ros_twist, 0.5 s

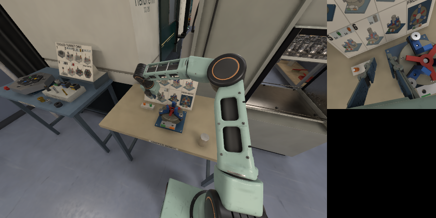R 547 377 154, 46 -7 -88, -14 -99 1, 33. Base. Head 17 47. Camera -4 159 660, 66 20 -73, 30 -95 0

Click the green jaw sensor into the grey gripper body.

twist: {linear: {x: -0.036, y: 0.095, z: -0.095}, angular: {x: 0.02, y: -0.23, z: 0.66}}
gripper: {position: 0.033}
cmd_vel: {linear: {x: 0.000, y: 0.000}, angular: {z: 0.000}}
head: {pan: 0.00, tilt: 0.00}
